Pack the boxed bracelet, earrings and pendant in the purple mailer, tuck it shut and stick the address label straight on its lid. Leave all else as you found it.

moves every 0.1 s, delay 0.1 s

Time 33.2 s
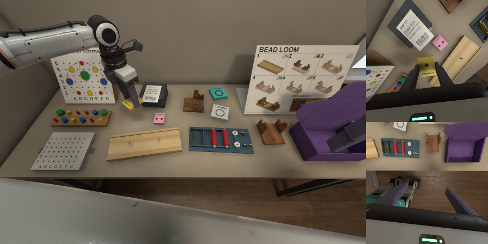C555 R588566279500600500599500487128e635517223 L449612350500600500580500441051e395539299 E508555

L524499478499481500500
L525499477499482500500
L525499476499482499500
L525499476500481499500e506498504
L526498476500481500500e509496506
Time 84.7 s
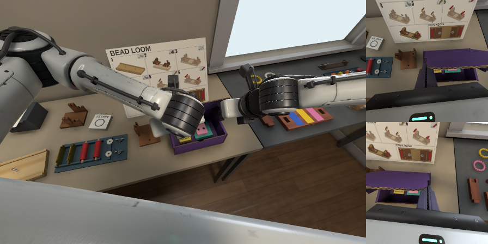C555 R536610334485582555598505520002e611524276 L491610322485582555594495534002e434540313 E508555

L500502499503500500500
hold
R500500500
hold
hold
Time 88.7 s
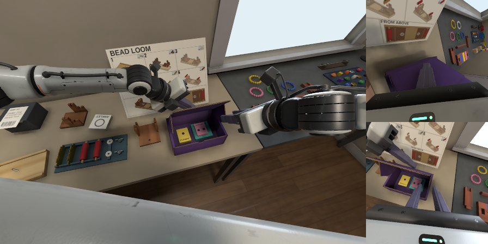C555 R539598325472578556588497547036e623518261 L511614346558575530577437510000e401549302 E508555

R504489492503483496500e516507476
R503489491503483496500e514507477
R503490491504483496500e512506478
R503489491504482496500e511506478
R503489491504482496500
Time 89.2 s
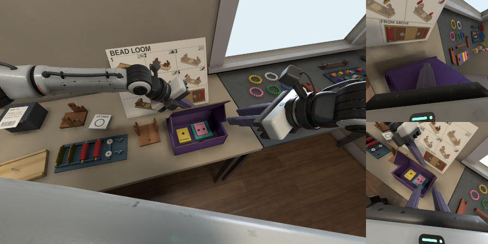C555 R541593320461577551571489570036e629521251 L511614346558575530577437510000e401549302 E508555

R503489492504483496500
R501490493504483496500
R497490495505483496500
R493490498506483497500
R489491501507483497500
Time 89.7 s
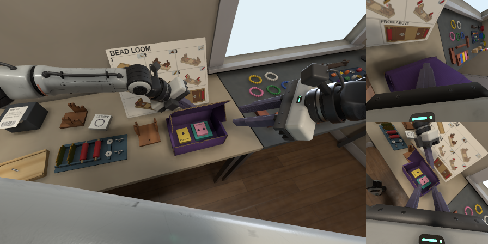C555 R540587316450575543541477588036e632521243 L511614346558575530577437510000e401549302 E508555

R486492503508484497500
R484491503509484498500
R483491503509484498500
R483491504508484498500e495495512
R483492504508484498500e494495513
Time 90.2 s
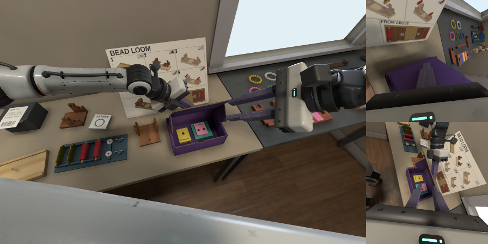C555 R531582318441572538512462592036e630520248 L511614346558575530577437510000e401549302 E508555

R484491504509484498500
R484492503509485498500
R484492503508485498500
R485492503508485498500
R489494502506488498500
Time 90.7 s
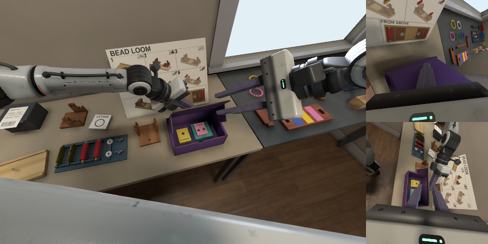C555 R523577320434569530484448584036e627521255 L511614346558575530577437510000e401549302 E508555

R494497501504493499500
R497498501502497500500
R498499501501499500500
hold
R500500500
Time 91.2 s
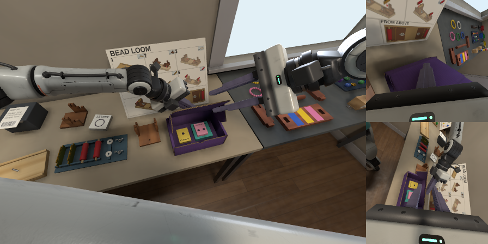C555 R521576320433568528478445580036e626521257 L511614346558575530577437510000e401549302 E508555

hold
hold
R496505500502499501500
R492511500504499501496
R488515502504500501500e494498509
R485515504504500501500
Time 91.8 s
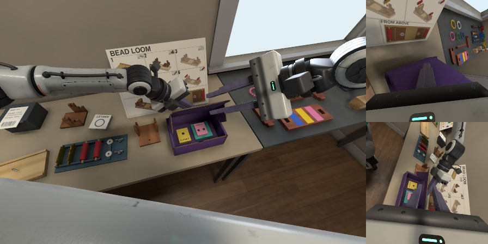C555 R518580320432566530478442578036e626522257 L511614346558575530577437510000e401549302 E508555

R485514505502500500496
R489511505
R495506503500500500496
hold
R500500500500500500496
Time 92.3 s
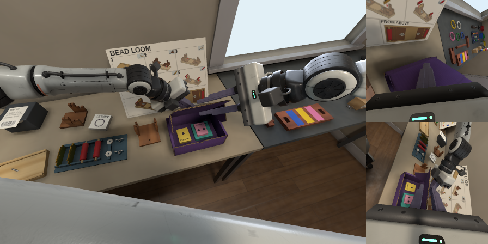C555 R513585322431565532478440577024e622521264 L511614346558575530577437510000e401549302 E508555

hold
R500500500500500500496
hold
R500500500500500500496
hold
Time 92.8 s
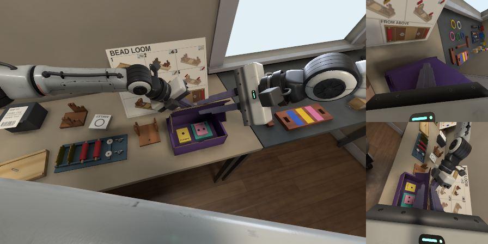C555 R513585322431565532478440577012e622521264 L511614346558575530577437510000e401549302 E508555

R500500500500500500497
hold
R500500500500500500497
hold
R501501501502500500497
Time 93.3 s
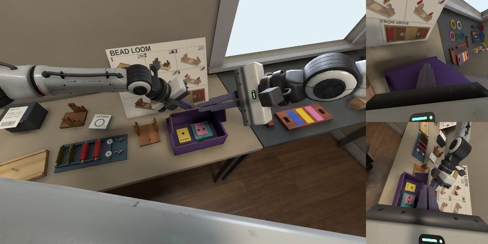C555 R513585322431565532478440577002e622521264 L511614346558575530577437510000e401549302 E508555

R501502500505500501500
R501504499509500502500
R501505497513500503506e512518489
R501507495516500504500e514537486
R501508496517500504500e516549482
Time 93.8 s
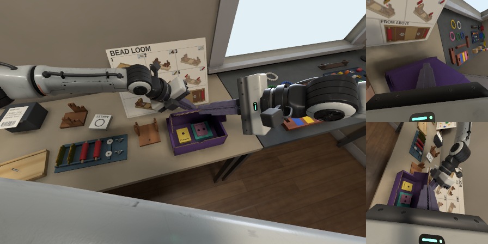C555 R513586320428555543482426564002e626529259 L511614346558575530577437510000e401549302 E508555

R501508497518500505500e513552479 Le501501500
R501508498518500505500e508551477
R501508498517500505500e505548475
R501508498516499504500e502545474
R500508499515499504500e498543474
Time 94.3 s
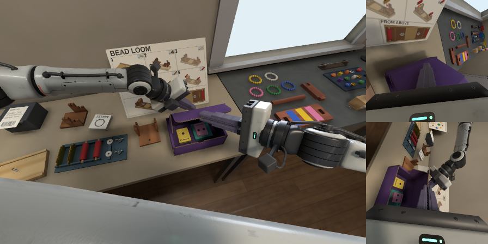C555 R514590318424532557490408538002e631555246 L511614346558575530577437510000e401549302 E508555

R500507499515500504500e495542473
R499507499514500504500
R499507500514499504500
R499507500514499504500 L501501499
R498508500514500504500
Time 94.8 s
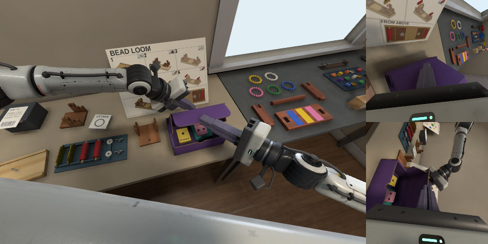C555 R514593317422509562497401511002e626578230 L510614346558575530577437510000e401549302 E508555

R498508500515500504500
R499509501517500504511 L501502499
R499510502517500505500
R499510502517500505514
R499509502514501504500 L501502498
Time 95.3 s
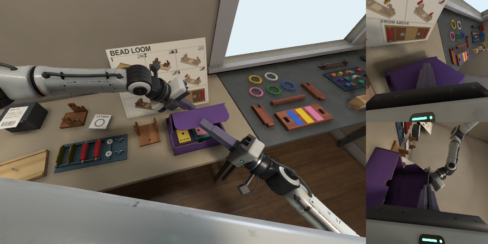C555 R514597317423483561506402480016e602602211 L511614346558575530577437510000e401549302 E508555

R500507502510501502507
R500506503
R500508504500500500505
R500513505495501499500 L501501499
R499517506490501498505
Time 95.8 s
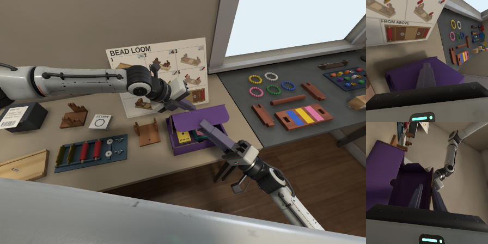C555 R514600318423476559508404472029e595606209 L511614346558575531577437510000e401549302 E508555

R499520504486500496500 L502501498499500500500
R500521502483500495503 L502502497
R500519500481500495500 L502502496
R500515499481500495500 L502503495
R500512498481500495500
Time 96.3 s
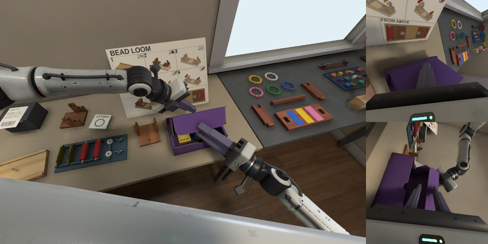C555 R513610319423502563500400502038e610596217 L511614345558576531577437510000e401549302 E508555

R500510498481499494504 L502502496
R500508498481499495500 L502502496
R502507498482500495500
R502507497483500495500 L502502497
R503506497483500495500e512456538 L502502497
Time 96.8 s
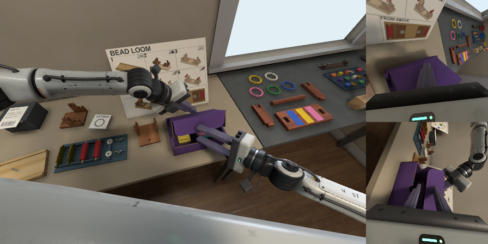C555 R513613317424528558491406533042e626573239 L511615344558576531577437510000e401550302 E508555

R503505497484500495500e507461532
R502503498487500496500
R502502499491500497500
hold
hold
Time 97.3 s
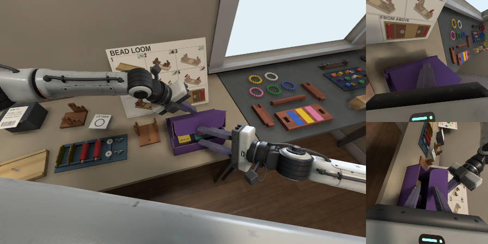C555 R515614315426543552486415550042e628559250 L511615344558575531577437510000e401550302 E508555

hold
R500502500497500499500 L502502497
R500503499494501498500 L502503496
R500506496491501498500 L502504494499501500500
R501511493489501497500 L503506492499502500500
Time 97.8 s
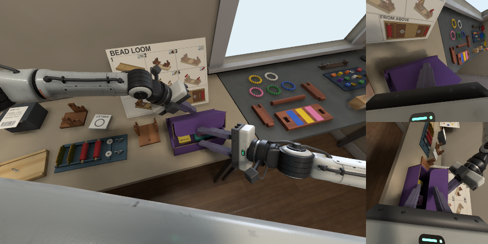C555 R515615314427548549485419557042e628555253 L511615343558575531577437510000e401550302 E508555

R501514494492500498500 L503507492
R500515495496500499500 L503507492
R500516495 L502508493498501500500
R500515496501500500503 L502508493
R500515497504500501503 L502509493e502501501
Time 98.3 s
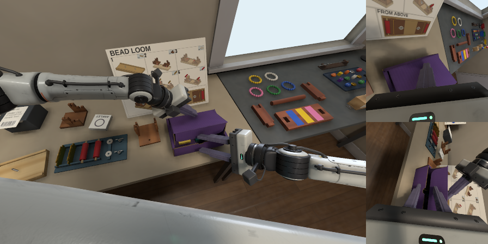C555 R516623311428552546483423562042e627557253 L512617341559575530577437509000e401552302 E508555

R500513497506500501503 L502510493
R500508497505500501503 L502510493
R500504498504500501500 L502511493
hold
R500499501
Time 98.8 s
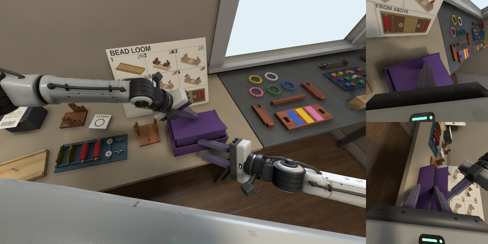C555 R516627309428548550485419556044e628566246 L513619340559575530576436509000e402552302 E508555

hold
hold
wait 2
R503495495 L501511495
R507491490500500500496 L501514493
R510485490498501499500 L501516493
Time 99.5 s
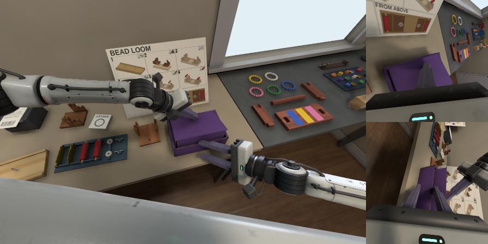C555 R517626307428548550485419556045e628565245 L513619340559575530576436509000e402552302 E508555

R511477496496503497500 L501515495
R509469508493506495500e505468511 L500510498
R508465518491507493496e499468520
R502476527492505494500e494476528
R495492535495503496496e488487534
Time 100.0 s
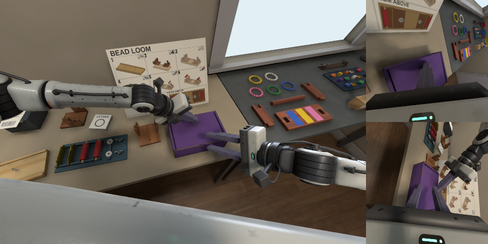C555 R522611312437560550483427567036e630549251 L513622339559575529576436509000e402555302 E508555

R495509530e488499526
R498520515499500500496e492511511
R500523504e496515502
R500519500500500500496
R500516500
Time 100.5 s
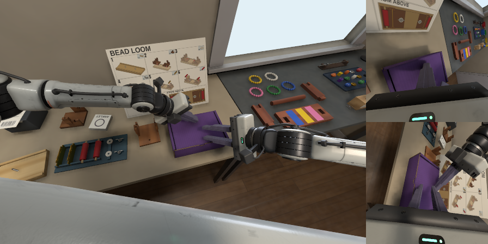C555 R520619320439562548482429568024e626551258 L513623339559575529576436509000e402555301 E508555

R500513500500500500496
R500512500
R500510501499501500496
hold
R500507502499500500496
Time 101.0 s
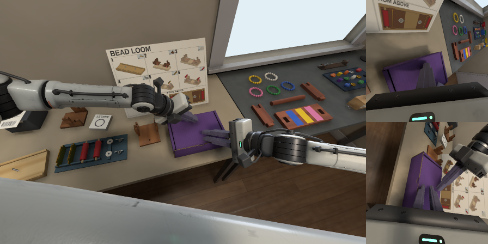C555 R520621320438562549483429568015e626555258 L513623339559575530576436509000e402555302 E508555

hold
R500506503500500499497
hold
R500505504500501500497
hold
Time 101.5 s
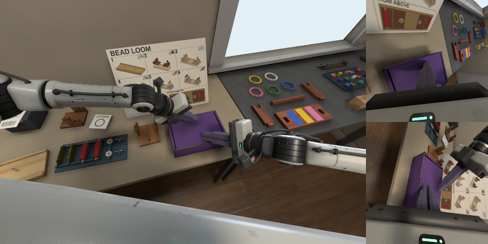C555 R520622319438562549482429568000e626555258 L513623339559575530576436509000e402555302 E508555

hold
R500495505 L500498497
R500487506500501500500 L497490497499501501540
R500482510496504501500 L482484497502503504540
R501482514492508503500 L466482497506505507540
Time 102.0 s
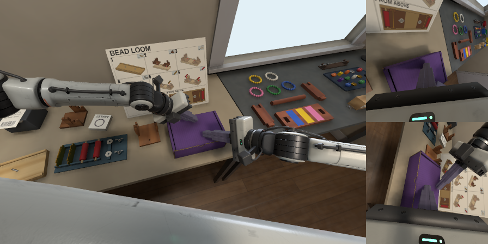C555 R520619321439562549484430569000e626553257 L511620338558576529577437508000e401553301 E508555

R502488519490511504500 L453488496508508509540e469477482
R503495522488513505500 L447495496509509511540
R503498523488513505500 L445497495510509512522
R503498523488513505500 L444497495510509512500
R503497522488513505500 L444497495510509512500
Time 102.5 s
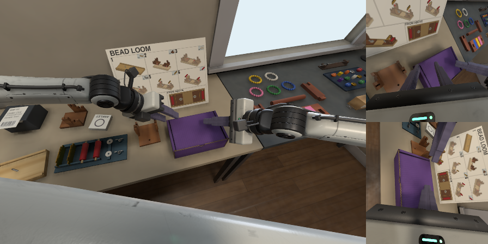C555 R521614332444568548506445584000e623548264 L485615335548581534588454487050e385544290 E508555

R503497522488513505500 L444498495509509512500
R503498522488513505500 L445498495509509512500
R502497522488513505500e488493515 L445497495510509511500
R503497522488513505500e489492514 L445497495510509511500
R503498522488513505500 L444497496509509512500
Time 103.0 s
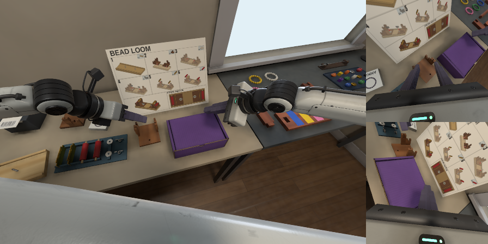C555 R523612345449574544534470589000e616544273 L451613331536583543591480463050e367539261 E508555

R503498522488513505500 L445498496509509512500
R502497522488513505500 L445498496510509512500
R502497521488513504500 L445498495510509512500
R502497521488513504500 L445498495510509512500
R503497522488513505500 L445498495510509512500
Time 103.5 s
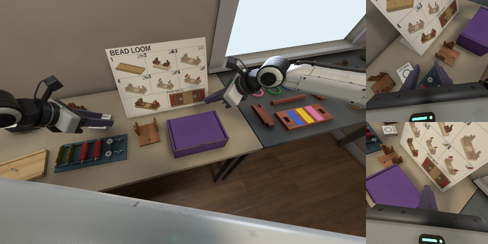C555 R524611357453580538557495582000e609543280 L421611328526581553584508447050e363537233 E508555

R503497522489513505500 L445498495510509512500
R502498522489513505500 L445499495510510512500e506502459
R502498522488513505500 L444499495510510512500e508505463
R502497521488513505500 L445499496510509512500e508500470
R502497521488513504500 L445500495510509512500e508497476
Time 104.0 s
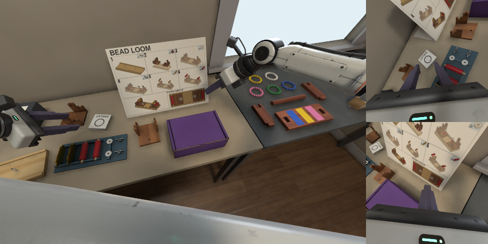C555 R525609369453583530574518565000e599544287 L391611326519575564570536438050e367537212 E508555

R502498522488513504500 L446501494509509512500e507505480
R502497521489512504500 L445501496510509512500e508517479
R502498515492510503500 L445502495510510512500e508528484
R501498510495507502500 L445502495510510513500e509533486
L447502495510509513500
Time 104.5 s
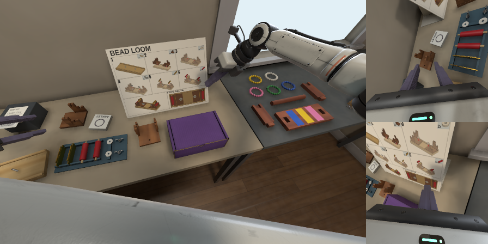C555 R525608378453585524583533544000e586544293 L362611322515566574548560436050e371547203 E508555

R500500503499501501500 L447504495510509512500
L447505495510510512500
L447505495510509513500
L448506495510509513500
R501500500 L451506495509508512500
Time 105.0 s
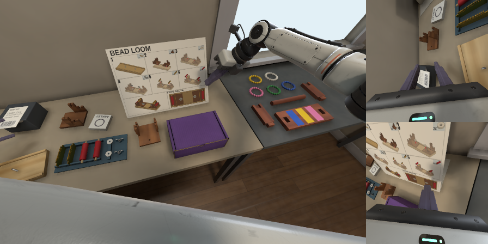C555 R525608378453585523583534543000e585544293 L333614319516554582522580443050e373565209 E508555

L463505496507506509500
L476503498504503506500
L487502499501501503500
L494501499
L498501499500500501500
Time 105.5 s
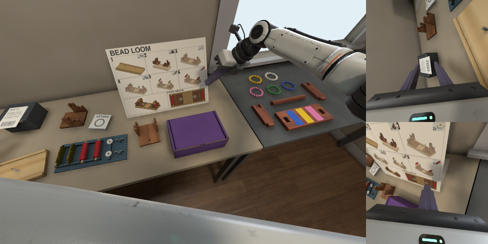C555 R525608378453585524583534543000e585544293 L321615318516550585511585448050e371569219 E508555

hold
hold
L499503504
L498507508
L496511515500501500500e499506524
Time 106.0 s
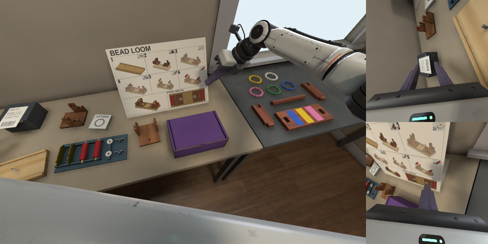C555 R525608378453585524583534543000e585544293 L321617320516550585510585448050e371569221 E508555

L495512519499502500500e499506532
L496509518e497501528
L497505515
L498502512500500500500
L498501510500500500460
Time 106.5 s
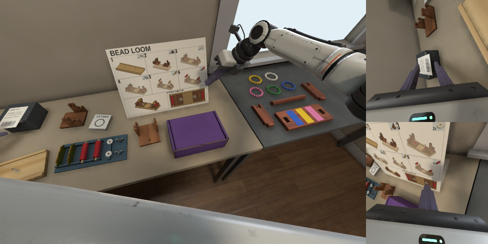C555 R525608378453585524583534543000e585544293 L319621328518550585509585448050e370570234 E508555

L498501506500500500460
L499500503500500500460
hold
L500499501500499500464
L499498504
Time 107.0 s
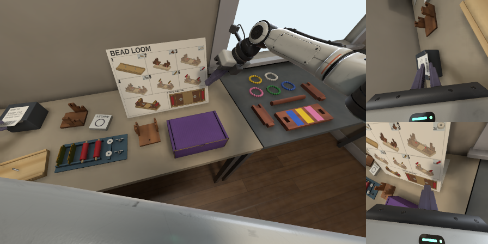C555 R525608379453585524583534543000e585545294 L318620330518550585509585448000e370570236 E508555

L500504504
R500501501 L500504504500500500500
L499504503
hold
hold
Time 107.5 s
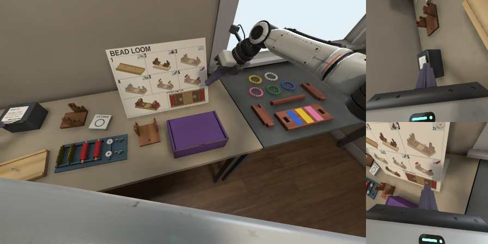C555 R525608378453585524583534543000e585545293 L318620330518550585509585448000e370570236 E508555

R499500500
L501503501
L501497501
L501490500
L501479500
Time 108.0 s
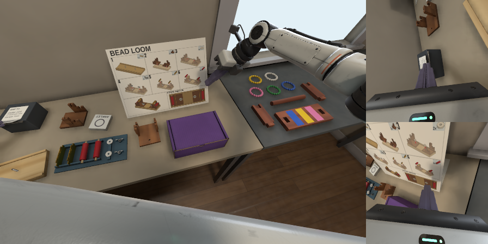C555 R525608378453585524583534543000e585544293 L319619330518550585510585448000e370570236 E508555

L501473498
L501471498
L501471498502500500500
L505470498506500501500
L507471497509500501500
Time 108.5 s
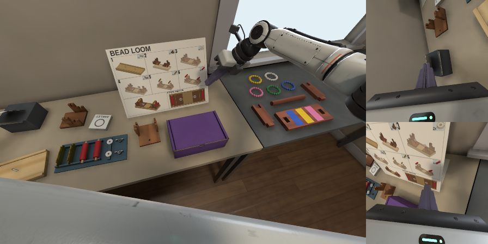C555 R525608378453585524583534543000e585544293 L320603329517547586509587451000e369566227 E508555

R500500500 L506477497508500501500
L505486499506500501500
L503494500
L502497500502500500500
hold
